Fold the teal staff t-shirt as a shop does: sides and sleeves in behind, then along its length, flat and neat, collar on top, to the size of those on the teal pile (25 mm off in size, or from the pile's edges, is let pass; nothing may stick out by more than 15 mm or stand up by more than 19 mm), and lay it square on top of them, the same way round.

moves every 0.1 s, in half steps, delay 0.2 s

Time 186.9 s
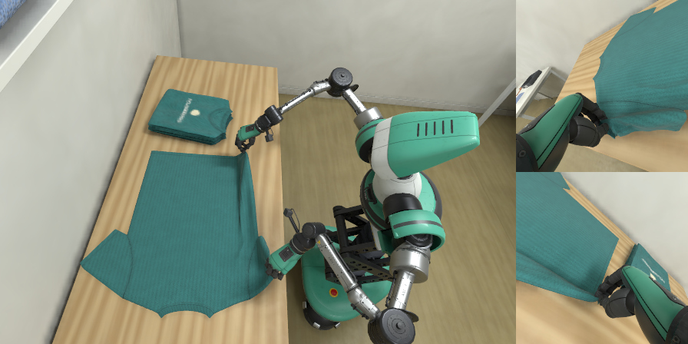C552 R512761484503600500400503500000t511551620i521555625m504558627r487549622l472552610e605699532 L542766355500600500583500556000t517454621i521440627m504445625r487449622l473447609e611720297

Rt507516492 L472460498500516500500i500520492l500501500
L469460498500516500500r500501500
R500500500 L466464498500516500500m501507497
L466468498500514500500t501480490
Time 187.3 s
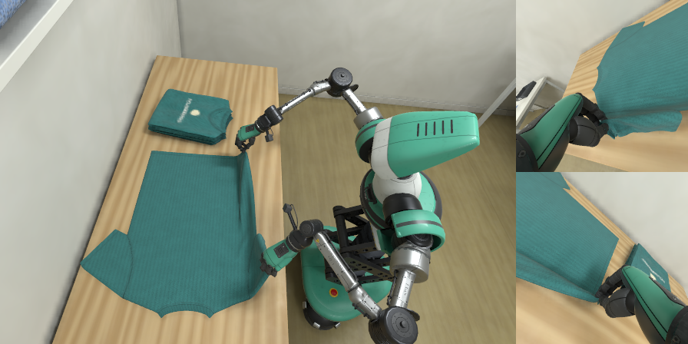C552 R512761484503600500400503500000t511550620i519555626m503558627r487549622l472551610e605699532 L536757354500600500589500546000t517454622i521440627m503445625r487449622l472448609e611717298

R499500501 L463472498501514501500
R497500500501500499500 L462476499501516501500
R494500500500500497500 L460478498500516500500
R492498500 L460478498499516501500
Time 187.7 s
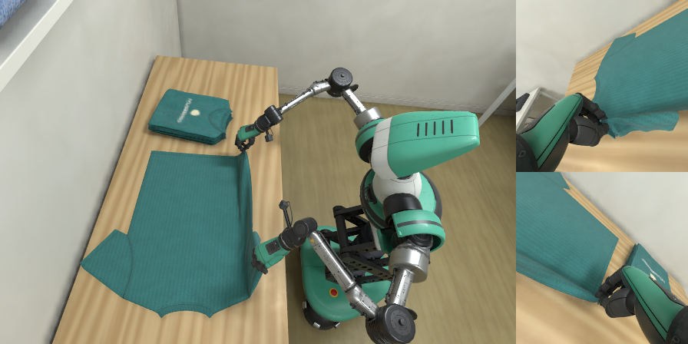C552 R512761484503600500400503500000t511550620i519555626m503558627r487549622l472551610e605699532 L529751354500600500593500537000t518454622i522440627m503446625r487450622l472448609e609715299

R490498499500500497500 L458478498500516503500
R489498500 L456480497501516501500
R486498500500502497500 L455482498500516500500
R486498500500502497500 L453486500500516500500
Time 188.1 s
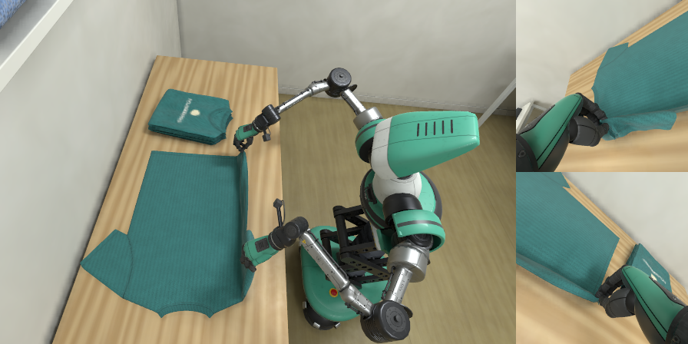C552 R510761484505600500400505500000t511550620i519555626m503558627r487549622l472551610e603699530 L520747353500600500597500525000t518454622i522440627m503446625r487450622l472448609e606715301

R484498499500500497500 L453488500500516500500e479492516
R484498502500500497500 L453492500501516501500e478494517
R483498500500500497500 L453494500500516503500e478498517
R483500500501500496500 L453500500500516503500e476502519
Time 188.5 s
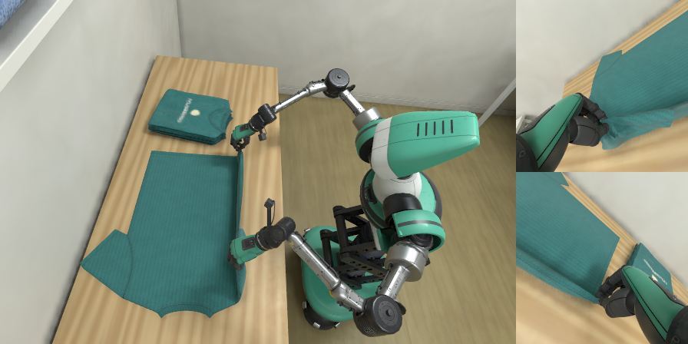C552 R507760484507600500400507500000t511550620i519555626m503558627r487549622l472551610e600698528 L510744353501600500599499514000t518454622i522440627m503446625r487450622l472448609e601714304

R482502499501500496500 L453502500500516503500e481500517
R480500500500500497500 L455506501500514503500m501506497
R480504500500500497500 L456510500499514504500i498521492
R480506500500500497500 L453512500500514506500
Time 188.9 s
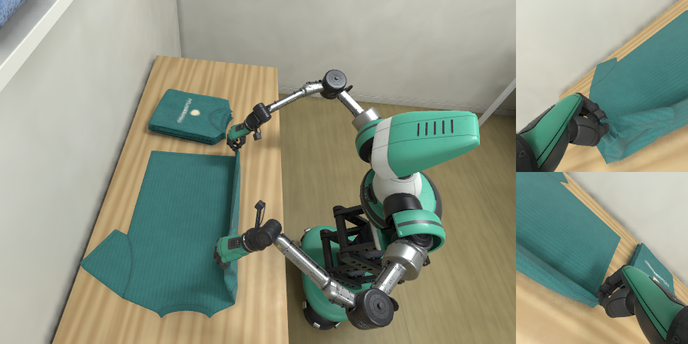C552 R503761484511599500401511500000t511550620i519555626m503558627r487549622l472551610e597698525 L500744353500600500600500502000t518454622i522440627m503446625r487450622l472448609e596713308

R477506500501500496500 L453512500500514506500
R477504500500500494500 L456514500500514506500l500501500
R479506499 L459516499500514506500
R480506500500500497500 L460518501502512504500
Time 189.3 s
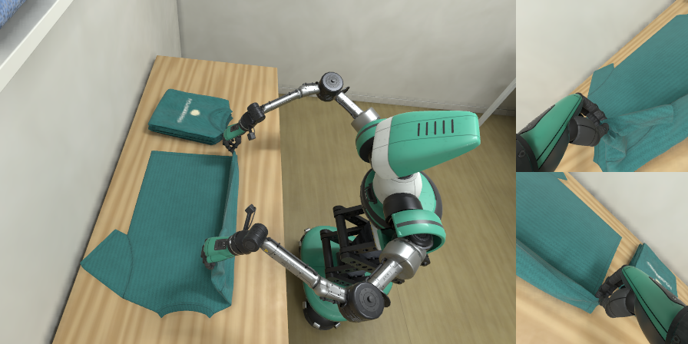C552 R499762484514599500401514500000t511550620i519555626m503558627r487549622l472551610e593698521 L491747353497600500600503492000t517454622i520440627m504446624r487450622l472448609e592715313

R483508500500500497500 L460520501502510504500
R483508500501500496500 L462526499502510504500
R483512500 L465530499500510506500
R483512500500500497500 L467534499500510506500
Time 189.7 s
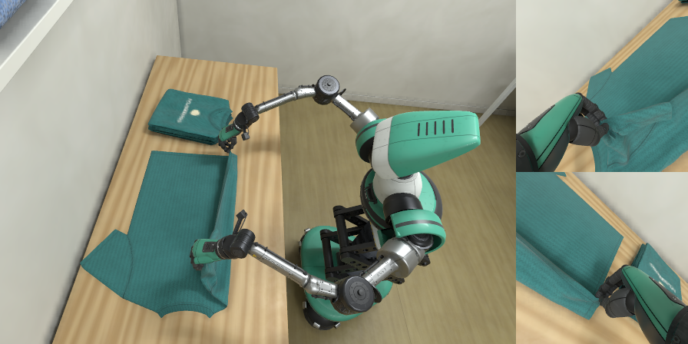C552 R495763484516599500401516500000t511550620i519555626m503558627r487549622l472551610e589700517 L482751353495600501598505484000t518454622i520440627m504447624r487450622l472449609e587717318

R483514500500502497500 L469536501502510504500
R486514500501500496500 L473536499500508503500
R487514499501500496500 L477538500500508503500
R490514499500500497500 L482536499500506503500
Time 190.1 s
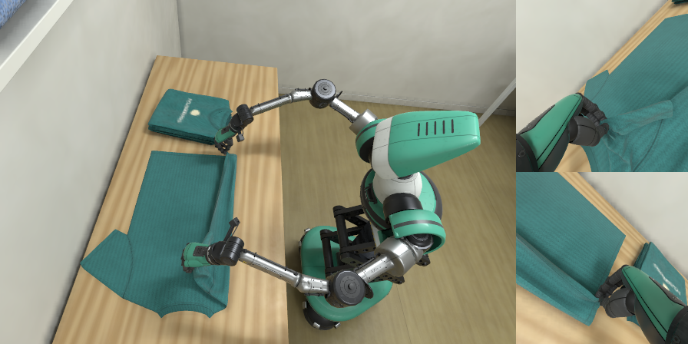C552 R491766484519598500402519500000t511550620i519555626m503558627r487549622l472551610e585702513 L475758353492600502597508476000t518454622i520440627m504447624r487450622l472449609e584720323

R492512500500500497500 L486536500500506500500
R493512502500500497500 L490530502500504500500
R494512500 L493528502500504500500
R497510500 L494524497
